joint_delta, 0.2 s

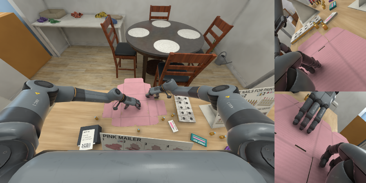R joints 57 40 -107 52 -9 39 64, 566 -131 4, 2 9 -100, 12 99 10, 26, tips 19 16 109, 26 74 109, 6 44 75, -13 40 67. L joints 61 46 -109 82 -29 19 83, 455 42 16, 1 -4 -100, -6 100 -4, 96, tips 17 14 122, 29 -106 123, 6 -106 125, -18 -107 121. Torso joints 793. Base. Head 0 54. Camera 118 0 718, 58 0 -81, 0 -100 0

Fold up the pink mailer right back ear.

R508505500511498500508498t499502499i500500500m500500500r500500500 L509482480480500501515500t501498501m500497501 T499 B500500500 E500500
